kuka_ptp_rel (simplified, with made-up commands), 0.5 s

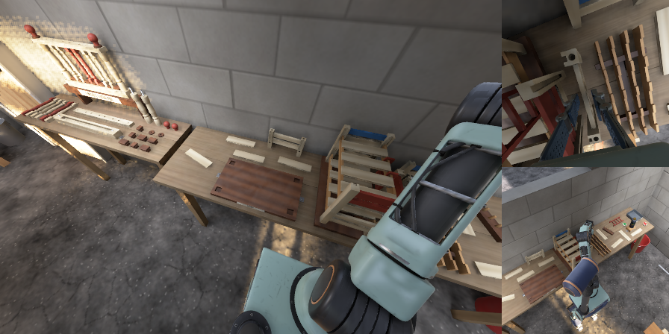R joints 19 51 -26 79 25 56 -48, 518 -335 113, 0 0 -100, -4 -100 0, 30. Torso joints 405. Base. Camera -10 161 713, 57 21 -80, 35 -94 0

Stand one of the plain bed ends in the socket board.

PTP_REL {A1 -0.33, A2 0.38, A3 -0.26, A4 0.54, A5 0.40, A6 -1.14, A7 -0.21}
GRIP(0.2)
